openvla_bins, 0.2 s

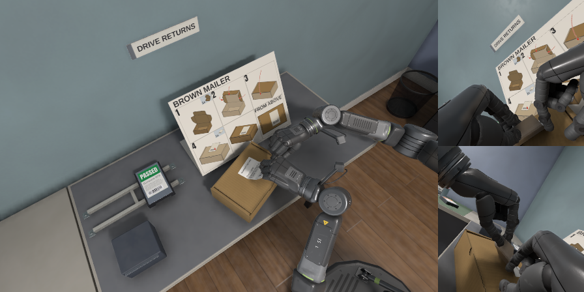R 190 49 839, -46 77 44, -77 -10 -63, 5, tips 15 32 124, 15 61 125, 6 43 74, -10 40 66, -22 39 60. L 148 71 787, -44 10 89, 65 72 24, 0, tips 15 -39 124, 24 -50 126, 6 -49 125, -10 -42 56, -22 -42 51. Base. Camera 1644, -8 -56 -82

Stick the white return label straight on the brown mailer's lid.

128 128 128 128 128 128 39 128 128 128 128 128 128 128 128 128 128 128 128 128 128 128 122 123 127 114 146 117 0 128 128 128 128 128 128 128 128 128 128 128 128 128 128 128 128 128 128
